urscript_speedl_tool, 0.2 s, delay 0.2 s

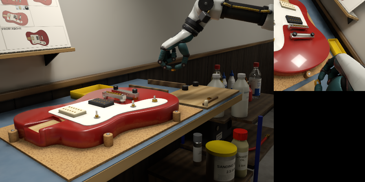R 116 145 862, 0 100 0, -100 0 8, 3, tips 18 34 106, 18 58 108, 7 45 63, -10 43 56, -22 42 51. Base. Camera 258, -1 24 97, 100 4 0

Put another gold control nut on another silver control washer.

speedl(in_tool([0.191, 0.125, 0.003, 0.01, 0.01, -0.29]), a=5)
rq_move(254)
set_thumb([0.000, 0.000, 0.000])
set_index([0.000, 0.000, 0.000])
set_middle([0.000, 0.000, 0.000])
set_ring([0.000, 0.000, 0.000])
set_little([0.000, 0.000, 0.000])
set_base([0.000, 0.000, 0.00])
